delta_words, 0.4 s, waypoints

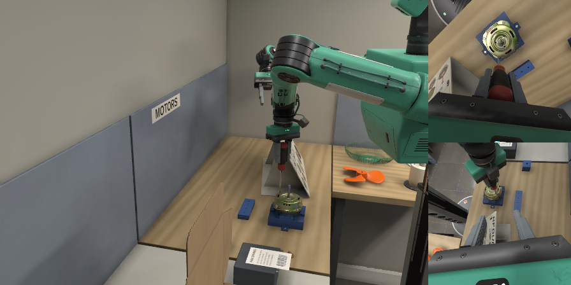R 215 350 1504, 0 74 -67, -100 0 -1, 50. L 240 508 1311, 2 100 -7, -90 -1 -44, 29. Base. Camera 1563, 0 32 95, 100 0 0

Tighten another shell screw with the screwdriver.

R right 0 tipaway 0 L right 2 ccw 53 tipleft 1 close 29 B500501500
